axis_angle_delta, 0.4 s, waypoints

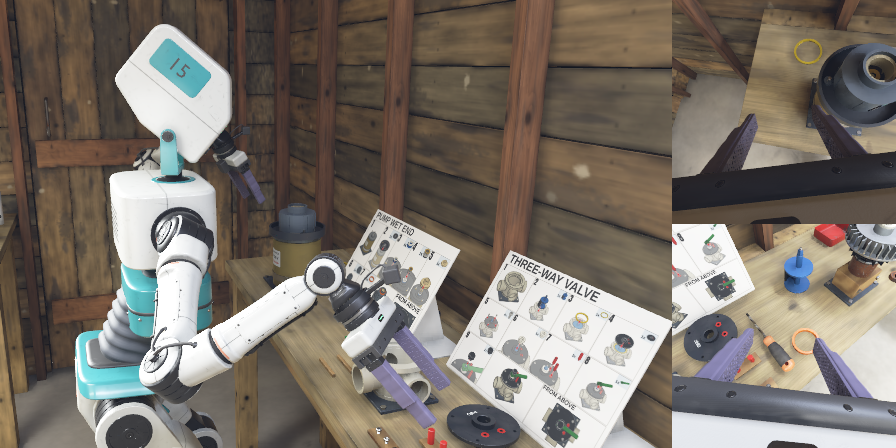R 335 -727 159, 53 -45 -72, -72 -69 -10, 90. L 370 362 261, 50 13 -86, 25 -97 0, 82. Base. Camera -159 -1420 656, 40 88 -25, 91 -41 2

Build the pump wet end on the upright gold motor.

right position: 1.3 -6.5 -7.1; rotation: 0.21 0.45 -0.87 17.1
left position: 0.0 0.0 0.0
